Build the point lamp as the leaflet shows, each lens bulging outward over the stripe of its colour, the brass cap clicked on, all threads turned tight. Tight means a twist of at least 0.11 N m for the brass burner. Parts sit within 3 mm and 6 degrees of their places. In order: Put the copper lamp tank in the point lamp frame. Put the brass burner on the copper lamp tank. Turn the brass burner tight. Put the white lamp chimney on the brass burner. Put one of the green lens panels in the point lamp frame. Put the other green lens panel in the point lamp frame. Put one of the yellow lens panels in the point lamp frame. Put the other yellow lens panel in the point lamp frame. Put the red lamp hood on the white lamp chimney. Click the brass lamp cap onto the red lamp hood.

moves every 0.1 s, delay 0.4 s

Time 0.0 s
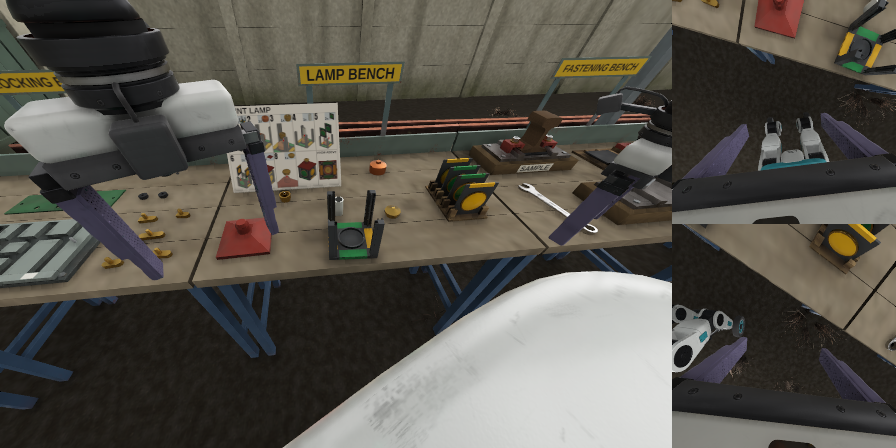C545 R613584326500600500586500550128e623516251 L458561294500600500586500551128e402503244 E470545

hold
B500500496
B500500486
B500500473
R501500499 L501500500 B500500460
B500500449
R501500499 L501500500 B500500439
B500500432
R501500500 B500500428
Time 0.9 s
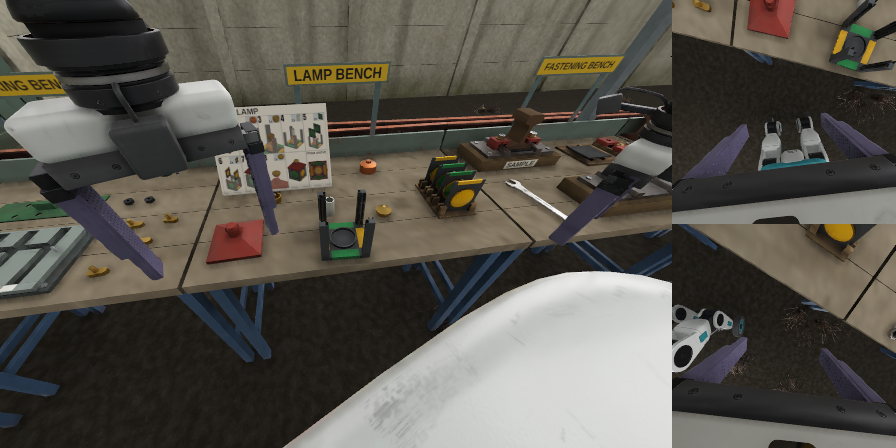C545 R613584326500600500586500550128e623516251 L458561294500600500586500551128e402503244 E470545

B500500427
B500500427
B500500431
B500500437
B500500445
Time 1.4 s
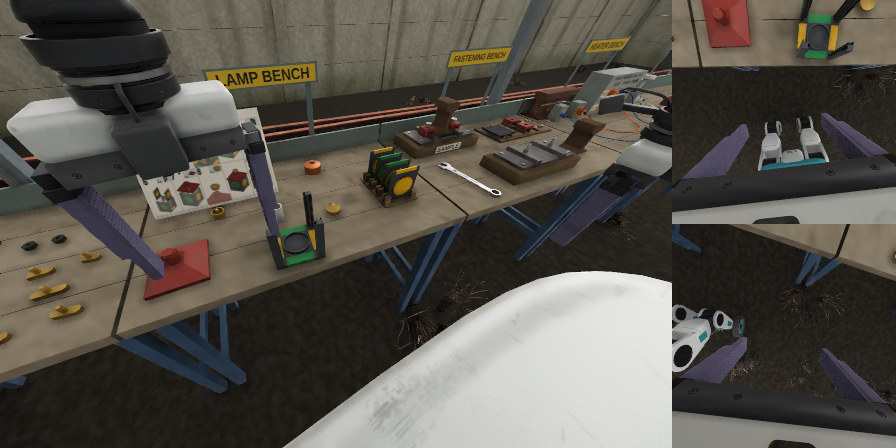C545 R613584325500600500586500550128e623516251 L458561294500600500586500551128e402503244 E470545

B500500455
B500500468
R499500500 B500500481
R499500501 L499500500 B501500494
R498500501 B508500506
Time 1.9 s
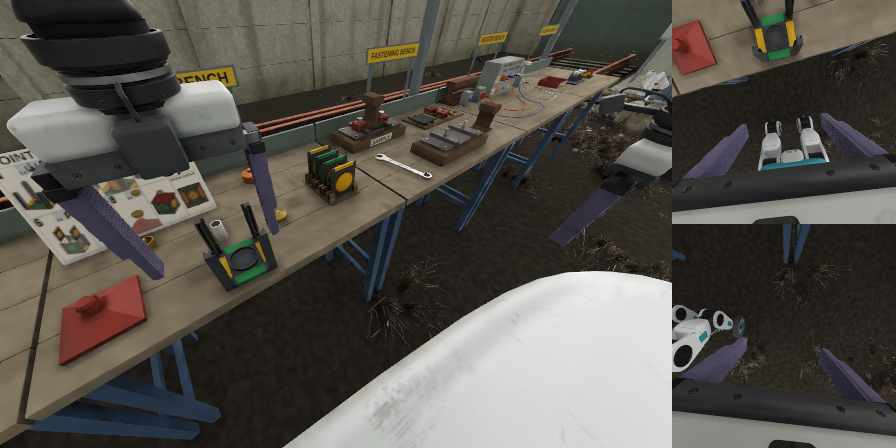C545 R613584326500600500586500550128e622516253 L458561294500600500586500551128e402503243 E470545

R499500501 B519500516
B531501524
L498501502 B542501532
R498500501 B551502538
B557502543
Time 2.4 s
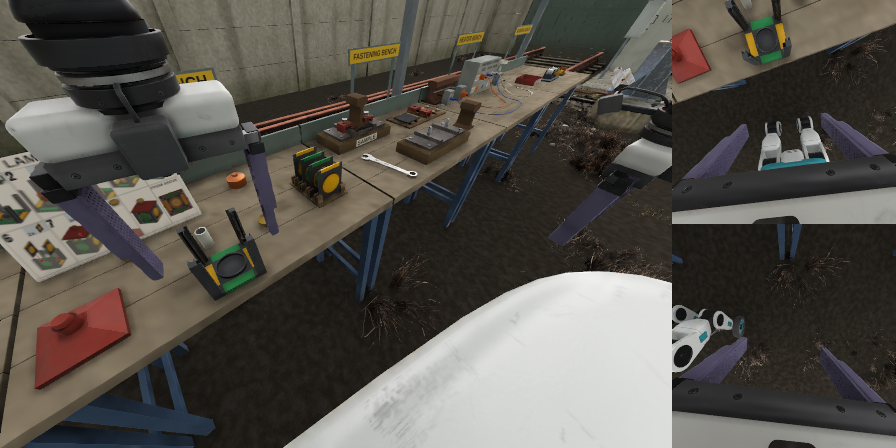C545 R613584326500600500586500550128e623516252 L458561294500600500586500551128e402503245 E470545

R499500501 B561503547
B564503549
L499500500 B564503549
B562503548
R500500500 B557502544
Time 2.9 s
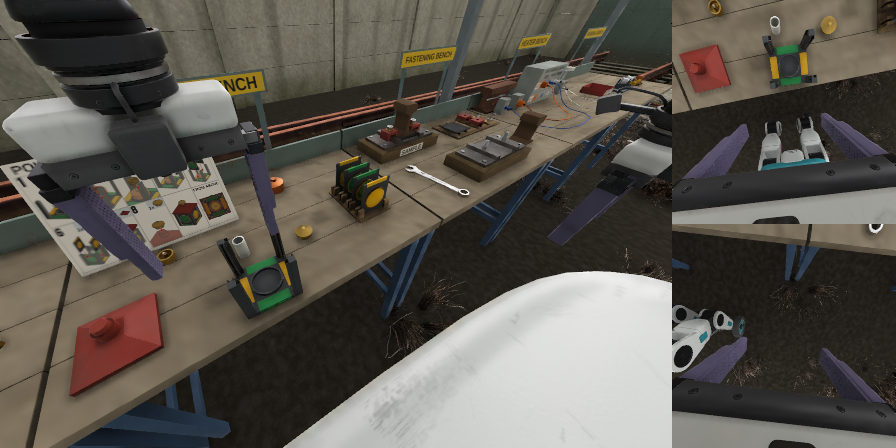C545 R613584326500600500586500550128e625516246 L458561294500600500586500551128e404503243 E470545

L500500499 B550502539
B542501533
B532501525
R501499498 B521501516
R502500497 L502499499 B509500507
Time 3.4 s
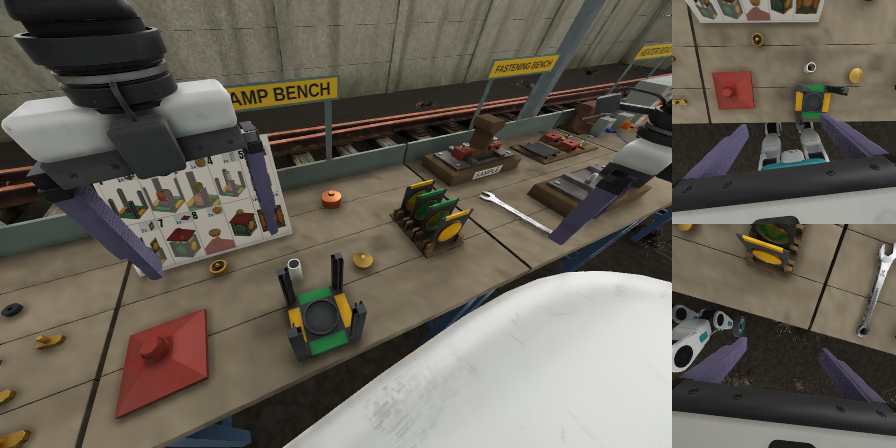C545 R613584326500600500586500550128e625516247 L458561294500600500586500551128e404503243 E470545

hold
hold
hold
hold
hold
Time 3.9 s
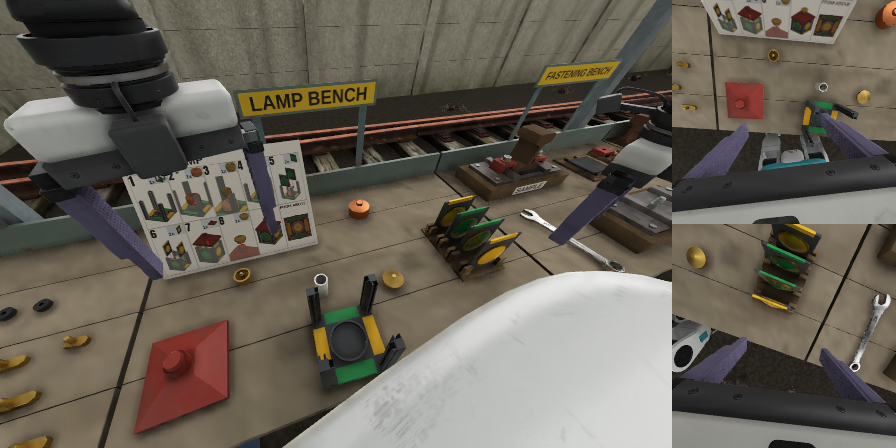C545 R613584326500600500586500550128e623515251 L458561294500600500586500551128e402503244 E470545

hold
E501500
E514495
E540486
E567476
E579471
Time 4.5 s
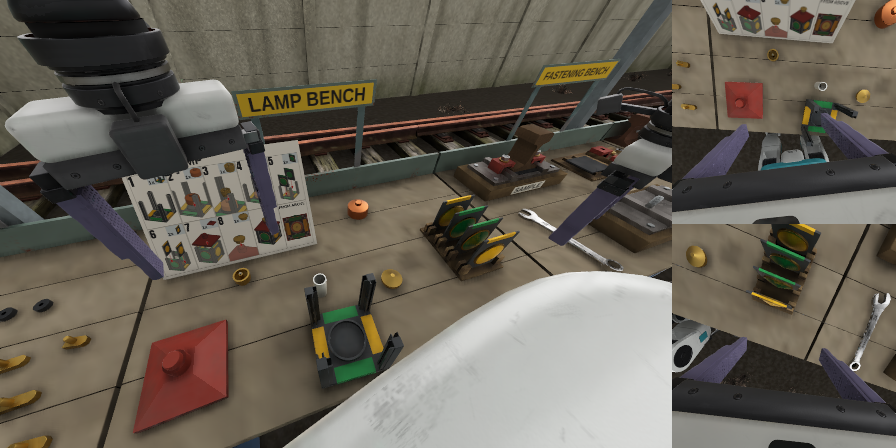C545 R613584326500600500586500550128e623516251 L458561294500600500586500551128e402503244 E470545

E568475
E542485
hold
hold
hold
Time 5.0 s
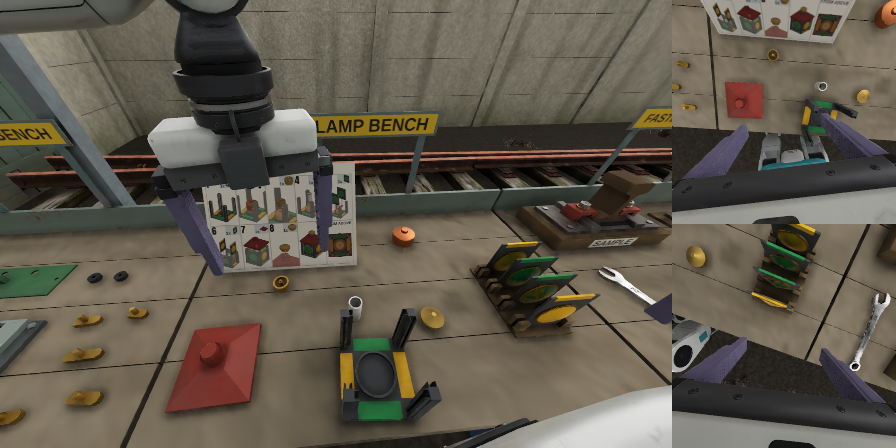C540 R635586290500600500597500525128e625518215 L477563301500600500597500526128e410505268 E485539

hold
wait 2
R496502506500499500462 L494500497
R490505515500498500500 L486500493
R482509528500495500500 L473500487
R474512539500493500500 L461500482
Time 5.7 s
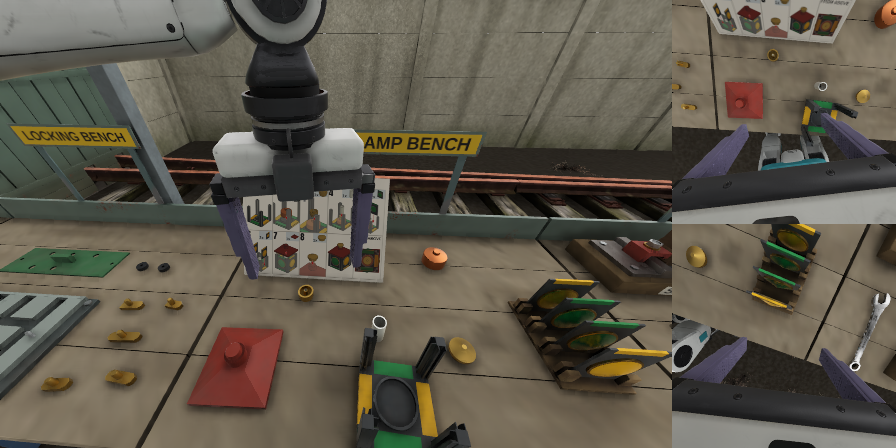C538 R641587275500600500599500515128e623519202 L485564302500600500599500515128e415506277 E491537

R469513546500492500500 L453500478
R467513549500492500500 L450500476e454506472
R467512550500492500500 L449500475e455507467
R467512550501491500500 L450500475
R467512550501491500500 L452500477
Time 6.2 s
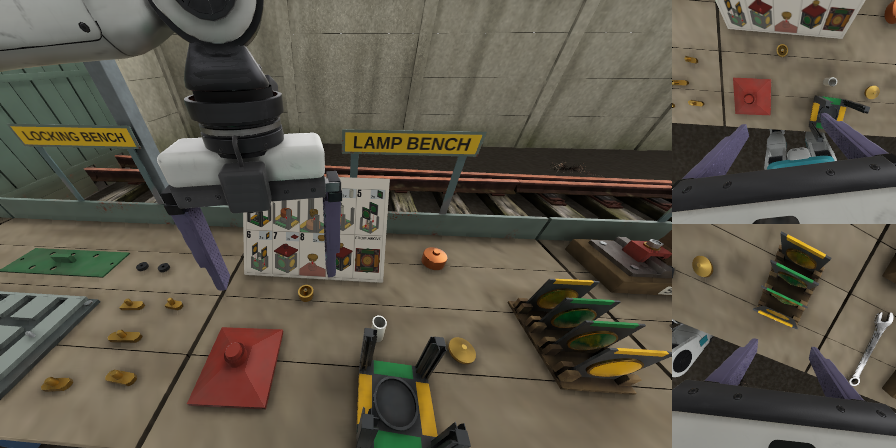C538 R633591286500600500598500521090e627521212 L474564297500600501599500515128e403507272 E491537

R467512551501492500500 L457499479
R467513551501492500500 L469500484
R467514551501491500500e478544559 L481500491
R467515551501491500500e472532556 L491500496
R467516550501491500500
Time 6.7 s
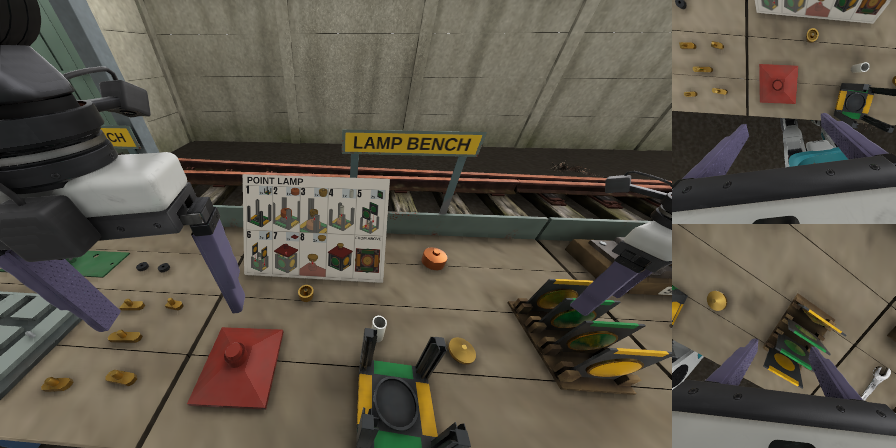C538 R615598314500600499593500537090e632538241 L447564284501600501599499515128e379513254 E491537

R467518549501491500500
R467520549501491499500
R468522549501492499500
R469524548501492500500
R472525545501492500500
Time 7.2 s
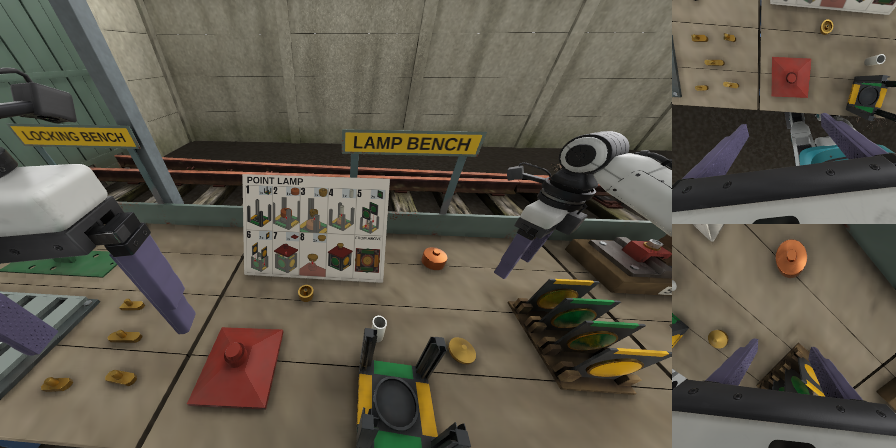C538 R599604339499600500587501550090e620559273 L437564279500600501599500515128e372517246 E491537

R475524540502493499500
R482519530502495499500
R490512519502497500500
R497506510
hold
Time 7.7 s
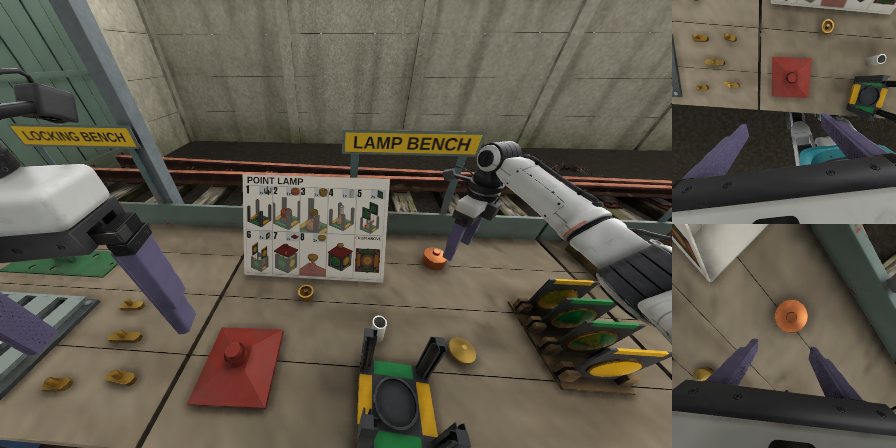C538 R580618367499600498577502564090e595563296 L437564279500600500599500515128e372517247 E491537

hold
R500500500
R500501500
R500506500
R501513500
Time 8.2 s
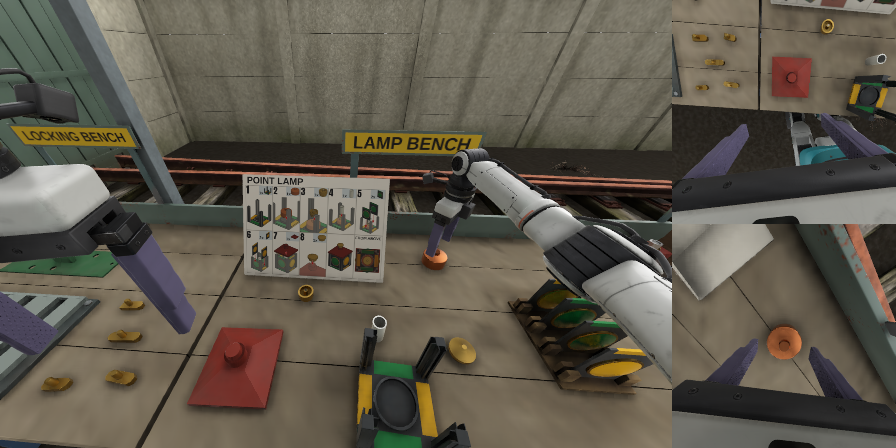C538 R574623376500600500573500568090e584562302 L437564279500600500599500515128e372517247 E491537

R501521500
R500527500
R500524500
R501516500500500500470
R501508500
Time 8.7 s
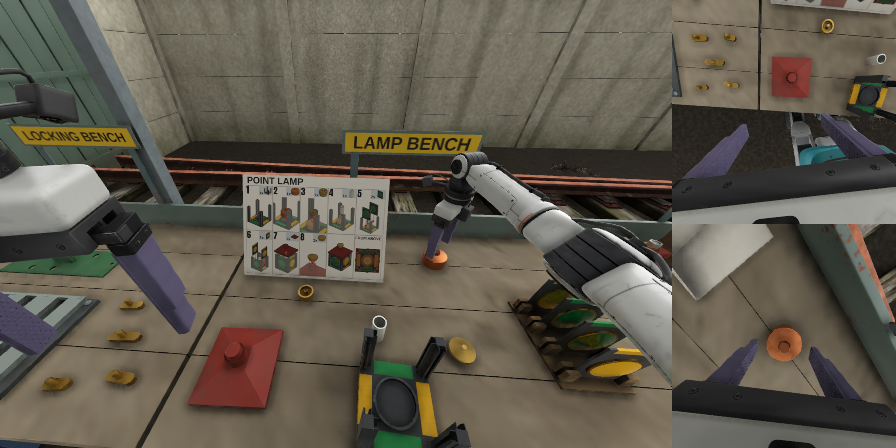C538 R574625376500600500574500568090e584563301 L437564279500600500599500515128e372517247 E491537

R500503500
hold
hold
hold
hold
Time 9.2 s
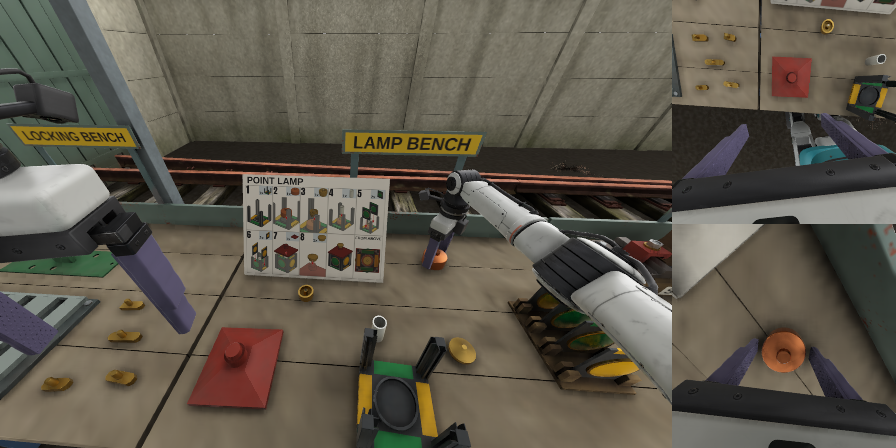C538 R574637376500600500573500568090e582567301 L437564279500600500599500515128e372517247 E491537

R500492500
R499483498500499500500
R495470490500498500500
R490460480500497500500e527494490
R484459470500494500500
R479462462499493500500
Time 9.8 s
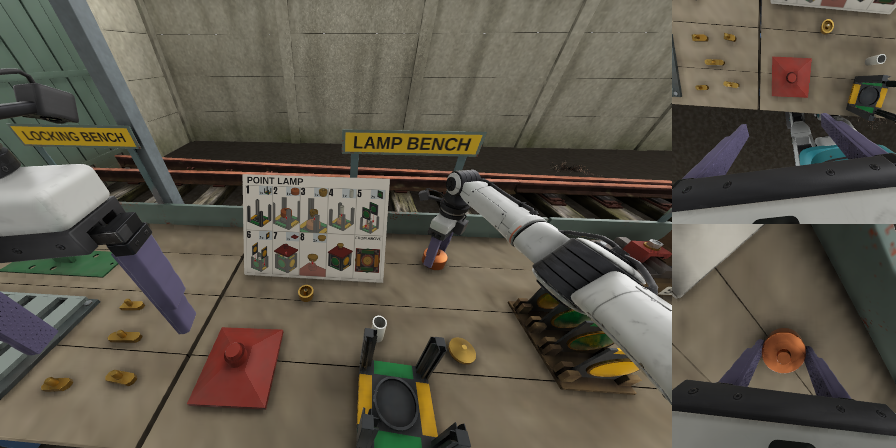C538 R574637376500600500573500568071e582567301 L437564279500600500599500515128e372517247 E491537

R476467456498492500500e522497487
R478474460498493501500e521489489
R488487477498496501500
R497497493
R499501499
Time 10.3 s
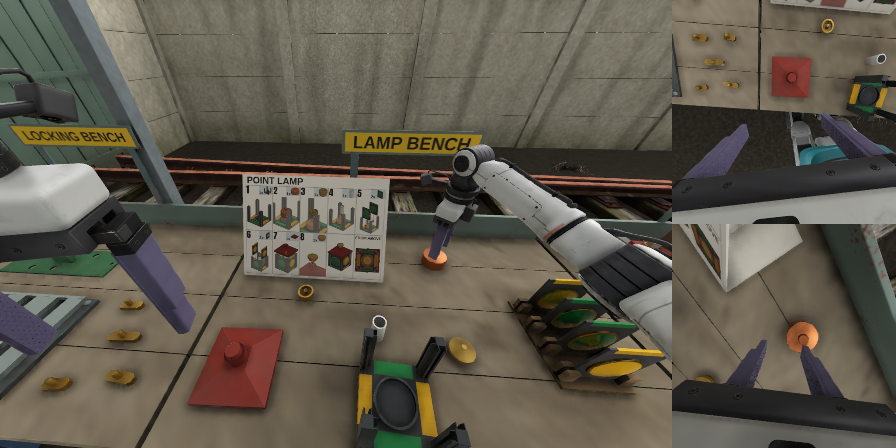C538 R568616364501600502568498574060e595565295 L437564279500600500599500515128e372517247 E491537

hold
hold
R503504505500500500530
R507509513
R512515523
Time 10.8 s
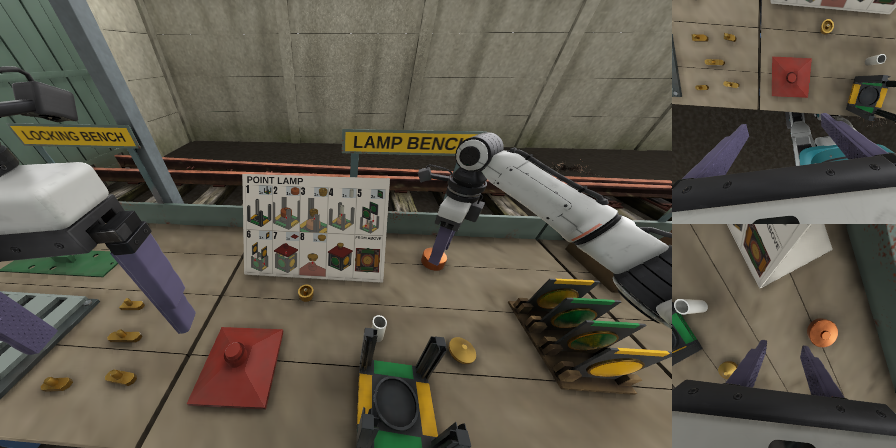C538 R562609353500600500563500578060e601562292 L437564279500600500599500515128e372517247 E491537

R517521532
R519524537
R519523537
R515517527
R509510517
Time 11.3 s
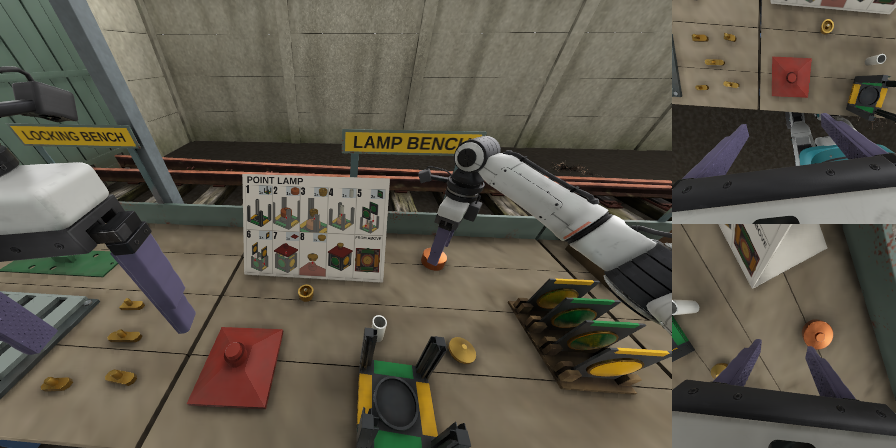C538 R565613359500600500563500578089e599562294 L437564279500600500599500515128e372517247 E491537

R505504509
hold
hold
hold
R500506500
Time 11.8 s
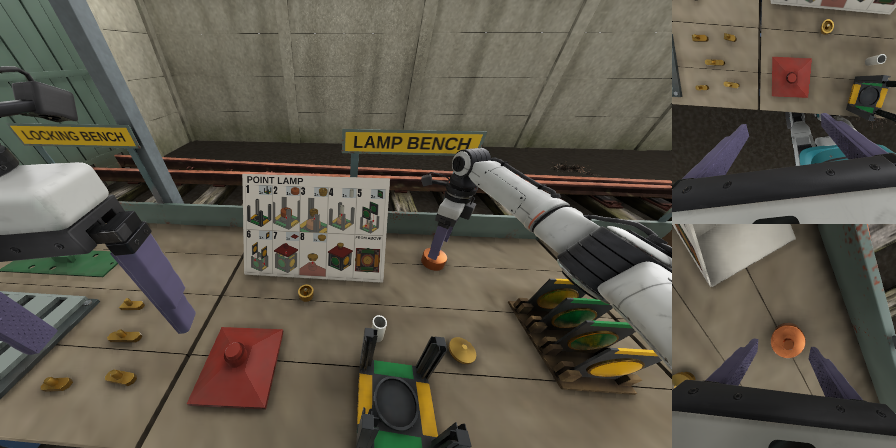C538 R573623373500600499562501578090e587561301 L437564279500600500599500515128e372517247 E491537

R500513501
R500522501
R500527500
R500524500
R501516501500500500470
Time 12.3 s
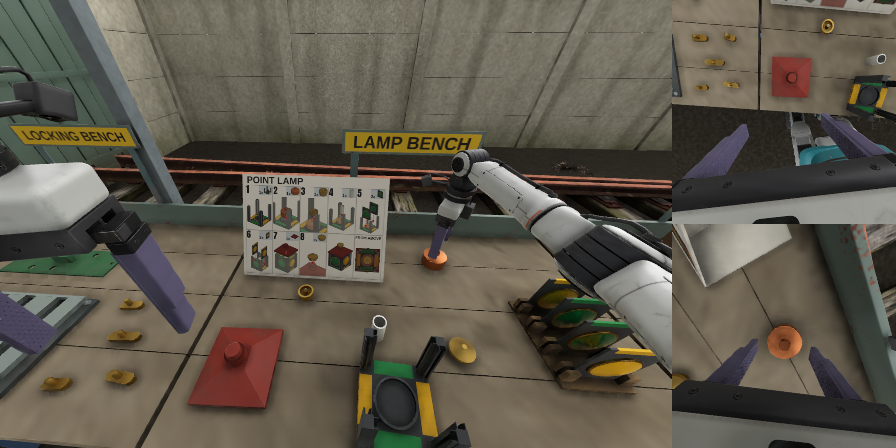C538 R574623375500600500562500578090e587561301 L437564279500600500599500515128e372517247 E491537

R500508500
R500503500
hold
R500500500
hold
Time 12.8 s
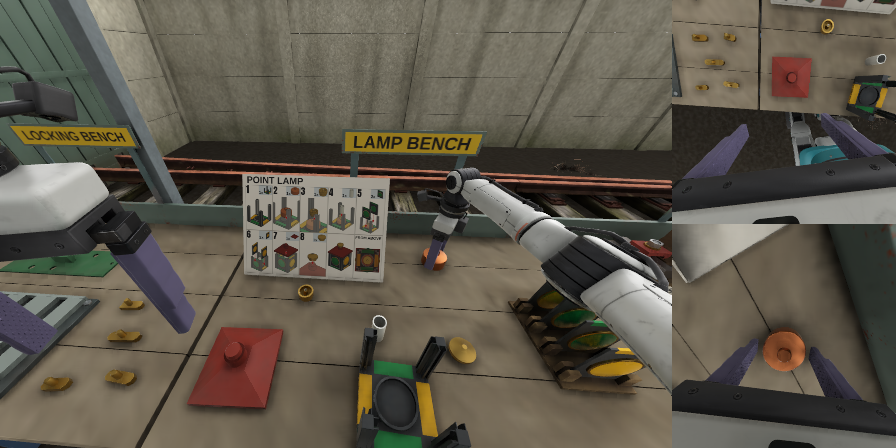C538 R574635375500600500562500578090e584566301 L437564279500600500599500515128e372517247 E491537

hold
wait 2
R500492500
R499483498
R495470490500498500500
R490460481500496500500
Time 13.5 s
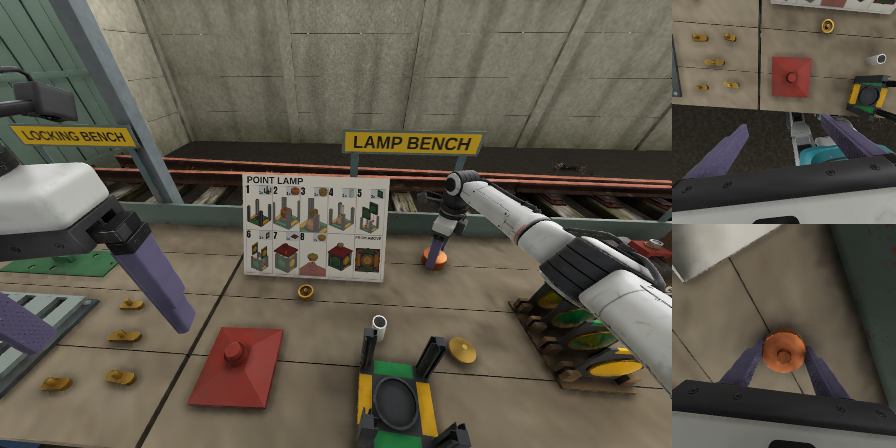C538 R574636375500600500563500578071e584566301 L437564279500600500599500515128e372517247 E491537

R484458470500495500500e529492487
R480461462499493501500
R477466457499492501500
R475469455499492501500e520492488
R474473452499491500500e520483489
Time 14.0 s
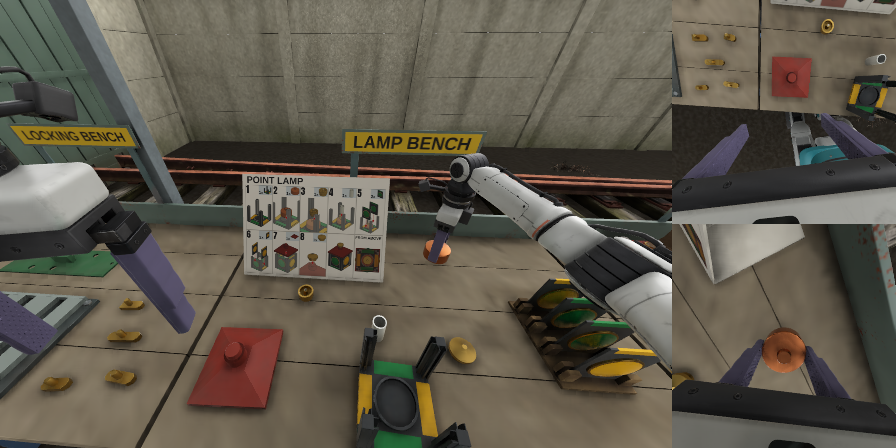C538 R571622369500600501559499580071e590564298 L437564279500600500599500515128e372517247 E491537

R474477451499491500500e518478490
R473481449498491500500e514480492
R472483449498490501500e509481495
R472486449498490501500e505488497
R472487448499491501500e502487499
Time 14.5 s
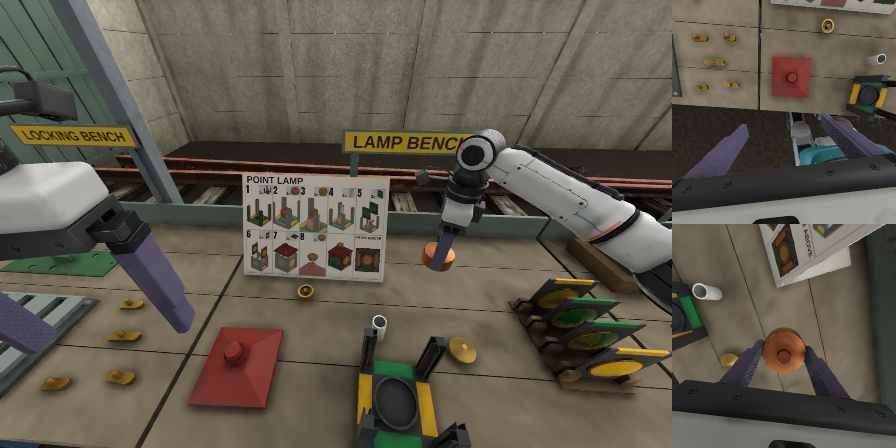C538 R559606348500600502548498588071e604559290 L437564279500600500599500515128e372517247 E491537

R472490447499491500500e498486503
R471493448499490500500e494490507
R470496448498490501500
R471498448498490501500e483492514
R473500451499491500500e480489517
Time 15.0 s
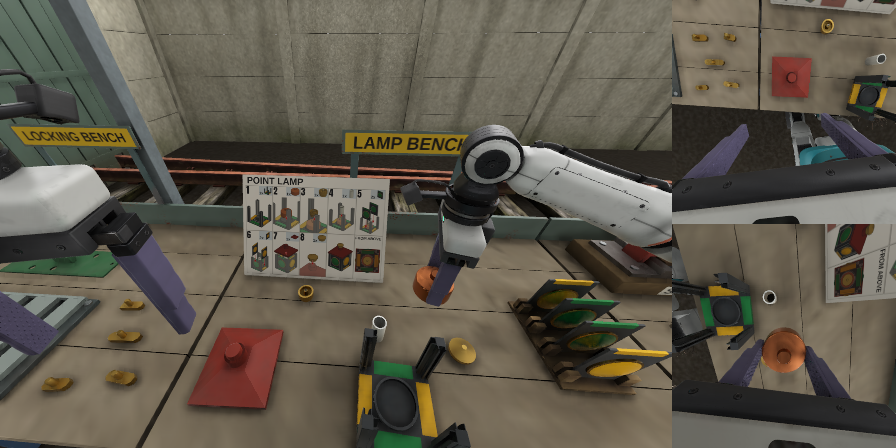C538 R543597317500600501530499595071e609550288 L437564279500600500599500515128e372517247 E491537

R475501456499492500500e478489517
R481501467499494501500e479496514
R488501480499496501500e485500509
R494501490e492499504
hold
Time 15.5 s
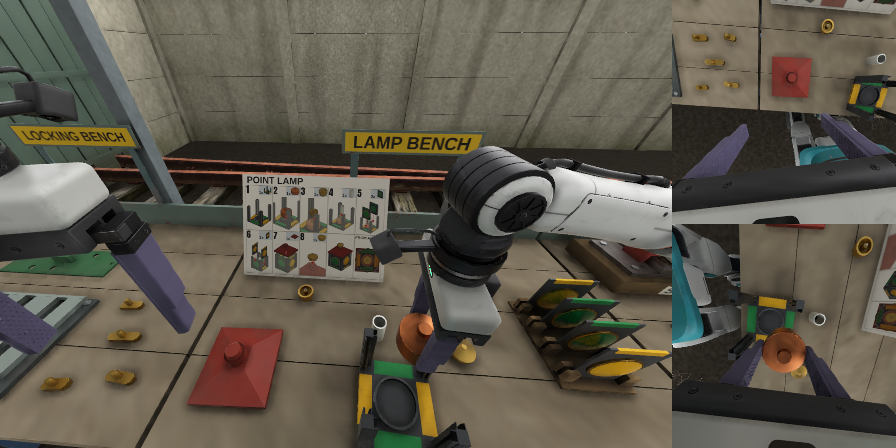C538 R529596292501600501514499599071e602545294 L437564279500600500599500515128e372517247 E491537

hold
hold
R500507501
R500517501
R500530500
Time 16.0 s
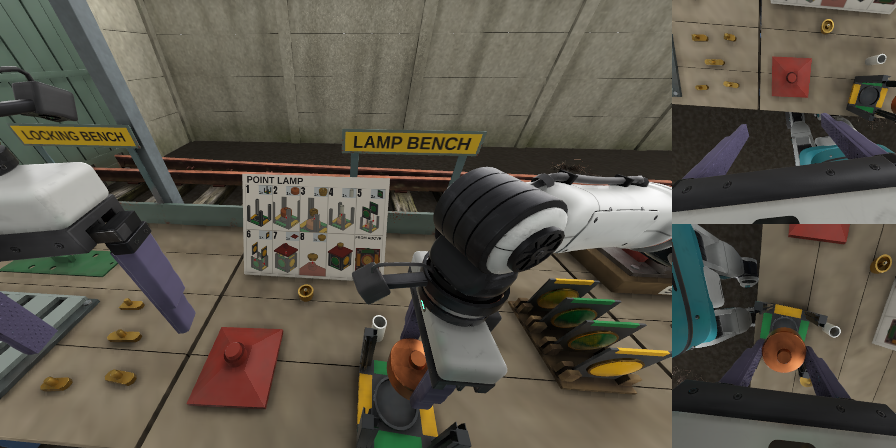C538 R523596282500600500508500600071e596543298 L437564279500600500599500515128e372517247 E491537

R500540500
R501546501
R500547500500500500500
R500542500
R500534500
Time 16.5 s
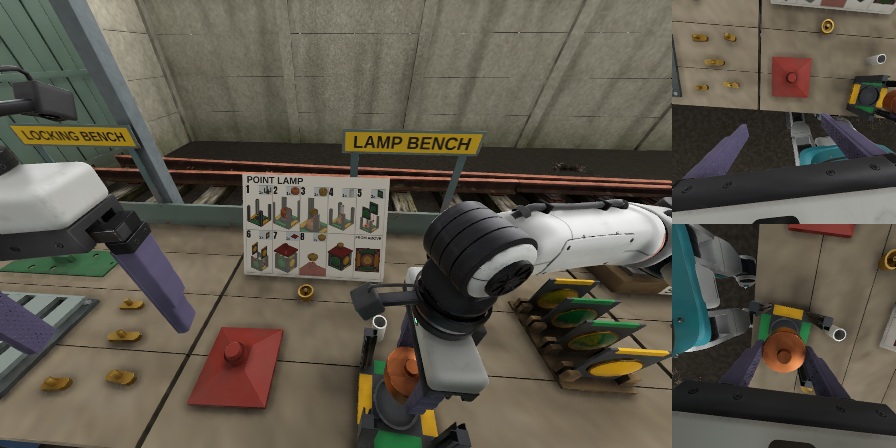C538 R523606283500600500508500600071e596548298 L437564279500600500599500515128e372517247 E491537

R500523500
R500514500
R500510500
R500509500
hold
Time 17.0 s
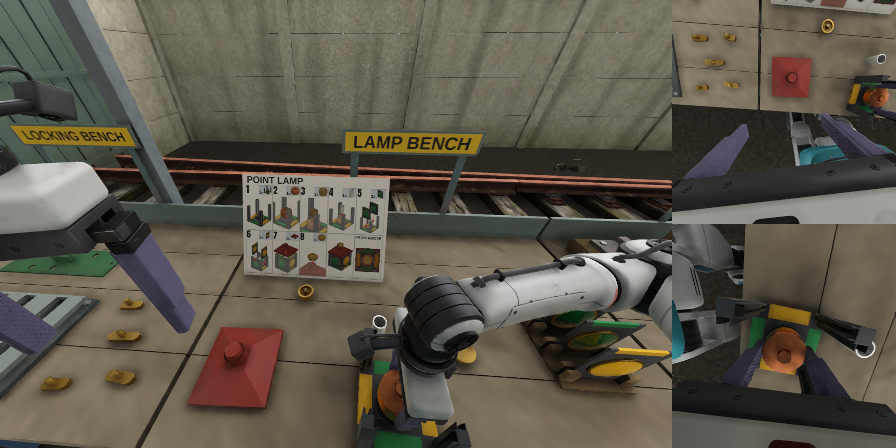C538 R524629283500600500508500600071e598561295 L437564279500600500599500515128e372517247 E491537

hold
R500500500
hold
R500500500500500500515
hold
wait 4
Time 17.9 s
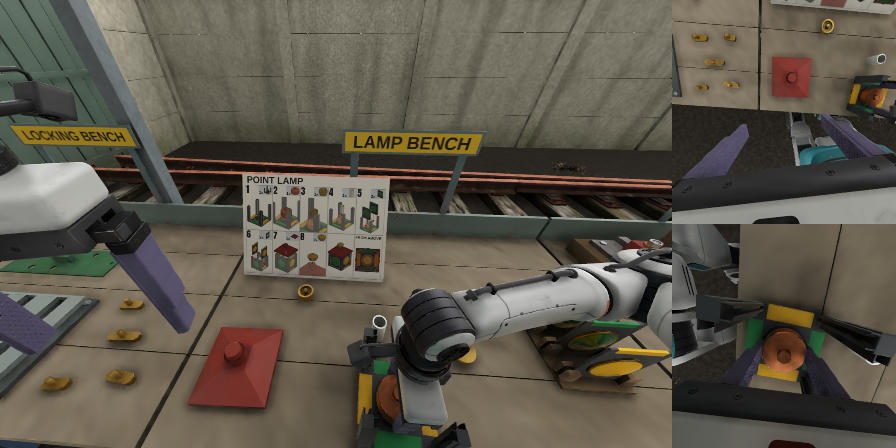C538 R524633283500600500508500600071e598564294 L437564279500600500599500515128e372517247 E491537

R500499500
R500492500
R500482500
R500465500e499479506
R500451500
R500445500
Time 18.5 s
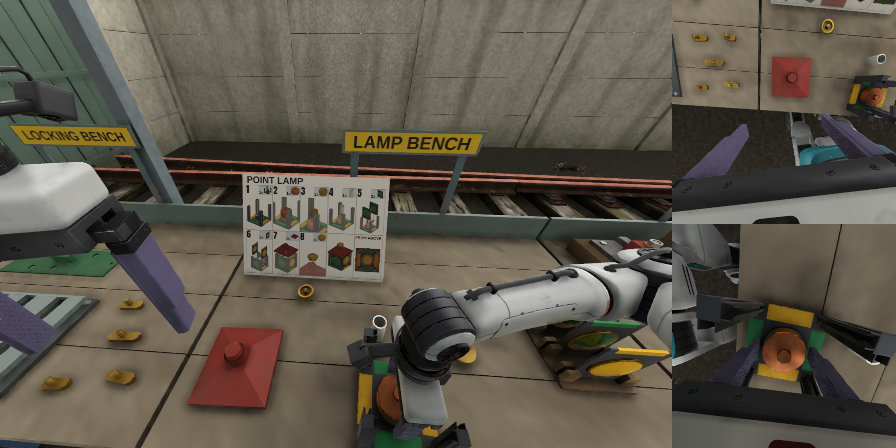C538 R524633283500600500508500600086e598564294 L437564279500600500599500515128e372517247 E491537

R499446500499500500471
R496455505499498500500
R490467513500496499500
R478480527500492499500
R468490539500489500500
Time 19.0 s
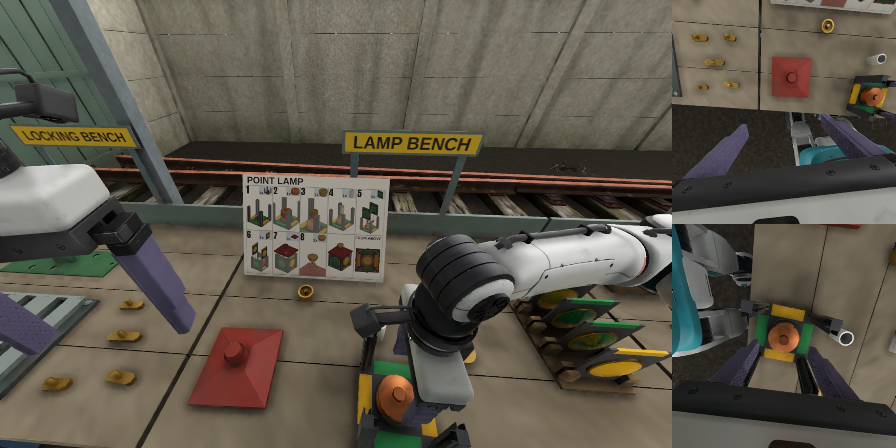C538 R524610283500600500508500600086e597553297 L437564279500600500599500515128e372517247 E491537

R463500545500488500500
R461507548500487500500e465500514
R461514548501486500500
R462518548501486501500
R463522546501487501500
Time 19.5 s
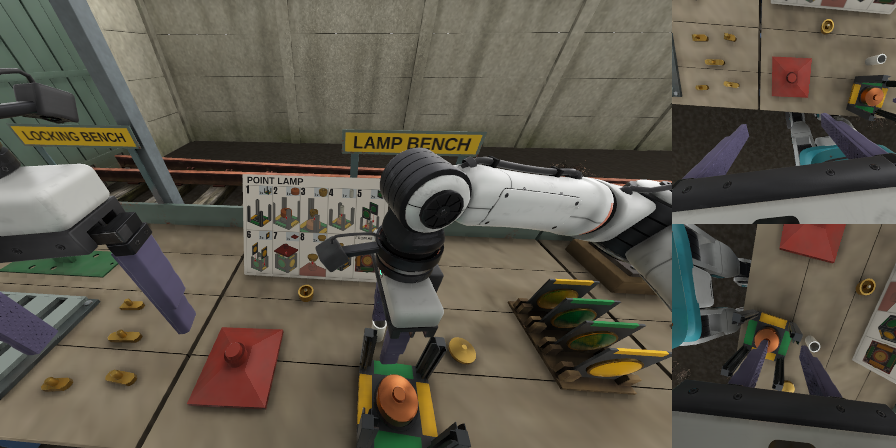C538 R513597296500600500494500600057e588545302 L437564279500600500599500515128e372517247 E491537

R464526545501488501500
R465529544502488501500
R467534542502488501500
R470537537502489501500
R475538531502491501500
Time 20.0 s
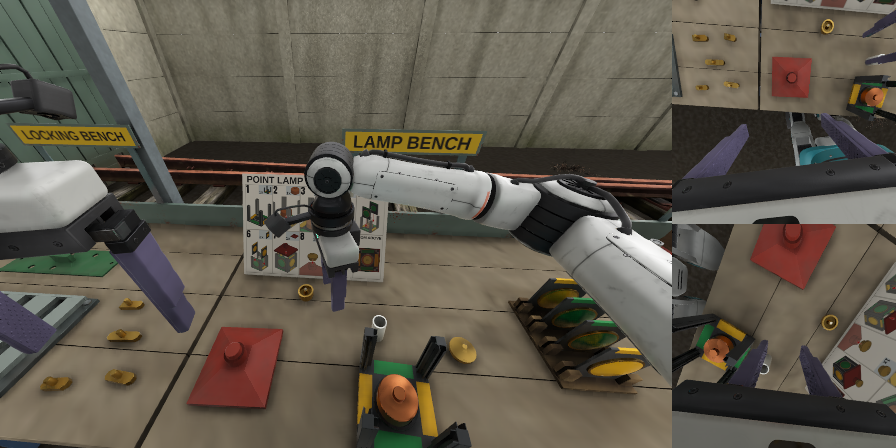C538 R492605322501600498469502595057e567547308 L437564279500600500599500515128e372516247 E491537

R484531522502494501500
R492522513
R497511506501499500500
hold
R500501501
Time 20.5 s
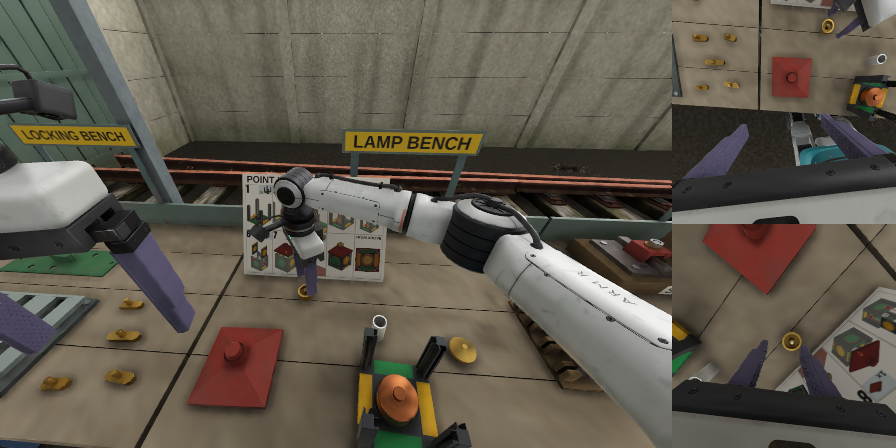C538 R477621340500600499452501588057e544554308 L437564279500600500599500515128e372516247 E491537

hold
hold
R500504500
R500510500e501501499
R500518500
R500522500
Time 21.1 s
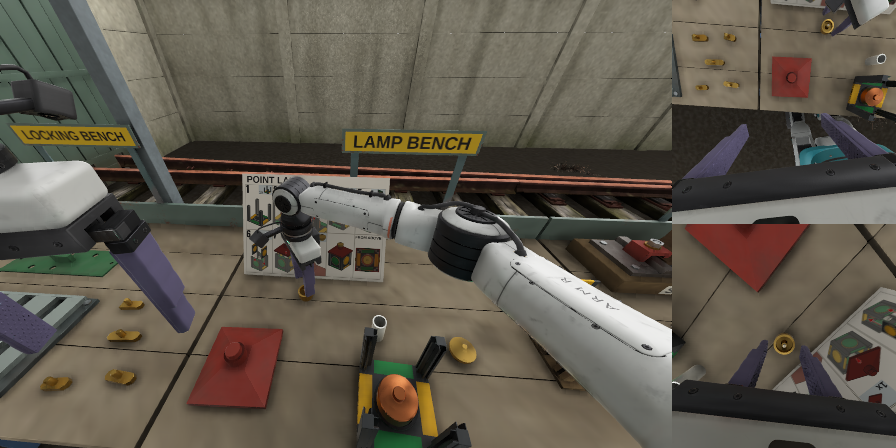C538 R475627343500600499450501587057e540557307 L437564279500600500599500515128e372517247 E491537

R499519500
R500513501501500500474
R500507500
hold
hold
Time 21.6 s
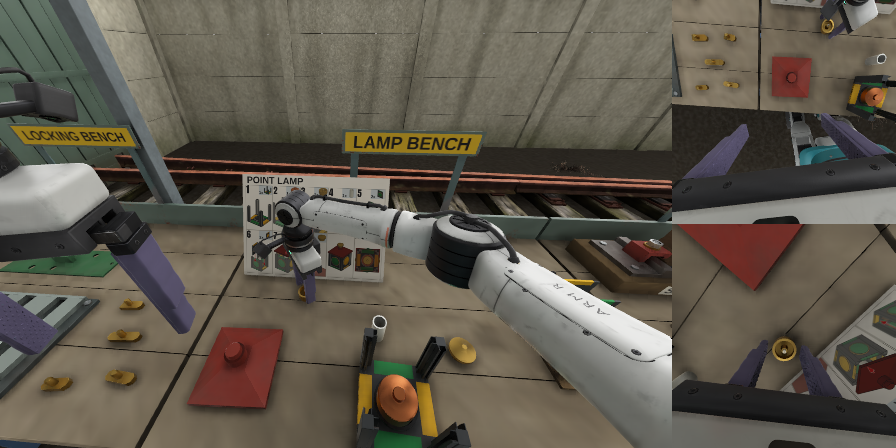C538 R475636343500600499450501587057e539559306 L437564279500600500599500515128e372517247 E491537

hold
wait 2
R500492500
R501481499500499500500
R503466496500496500500
R507454491499491500500
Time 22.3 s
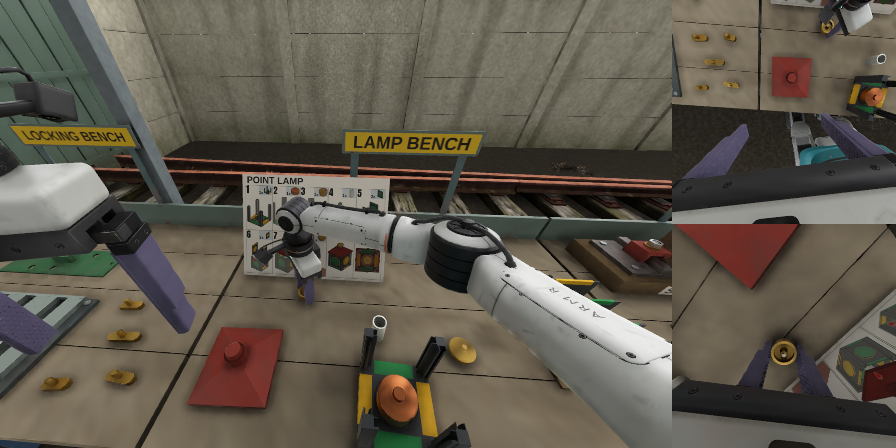C538 R475638343500600500450500587041e539561305 L437564279500600500599500515128e372517247 E491537

R514449483499483500500e525474507
R520450476500475500500
R526456468500467500500
R531464462499461499500
R533473459499458499500
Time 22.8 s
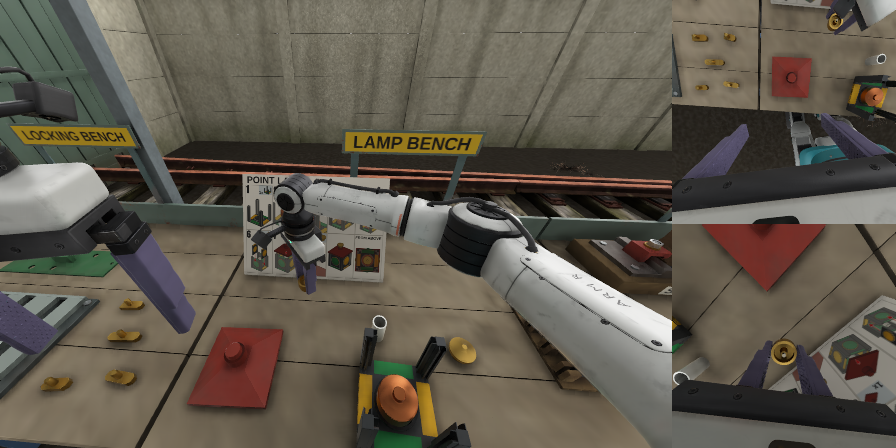C538 R476624341500600500444500583041e544555307 L437564279500600500599500515128e372517247 E491537

R534479457499457499500
R535485457498456499500e536494495
R534489457499456499500e534496493
R534494457499456499500e533500492
R534497457499457499500e531502490
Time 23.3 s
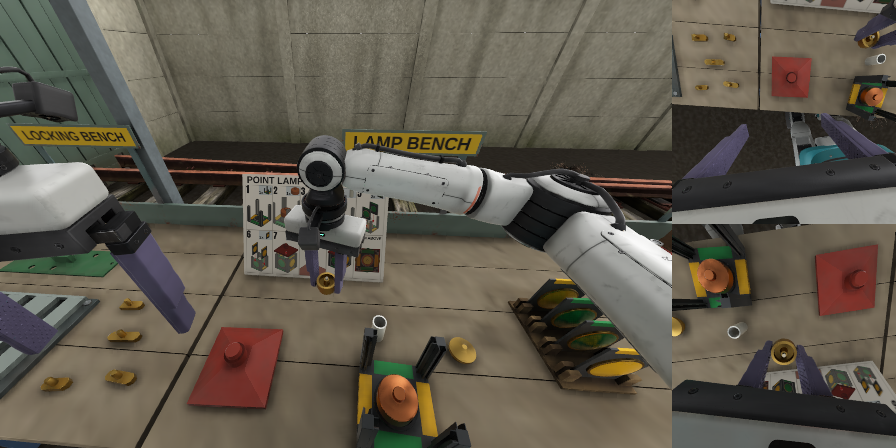C538 R491602324499600502406499533041e564546309 L437564279500600500599500515128e372517247 E491537

R533500458499458499500e530503489
R532502460499459499500e527504488
R527503466498465499500e524503489
R521504473498472499500
R514504482499481500500
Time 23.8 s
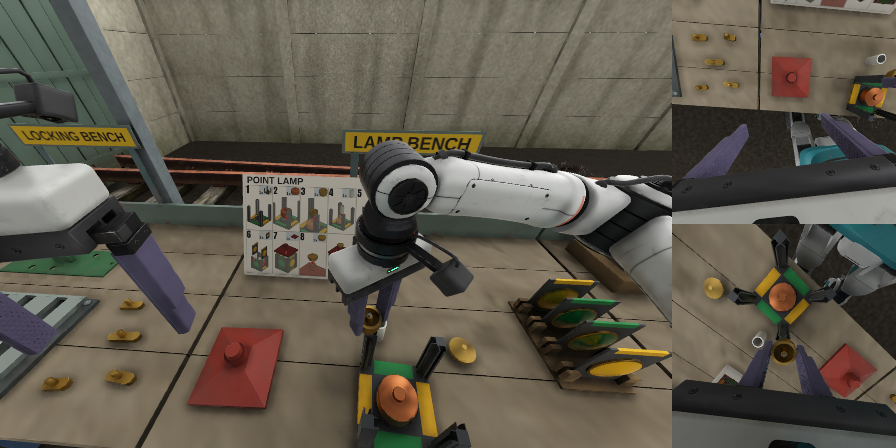C538 R511597298499600502415500447041e583544304 L437564279500600500599500515128e372517247 E491537

R508502489499489500500
R504500495499495500500
R501500498
hold
hold
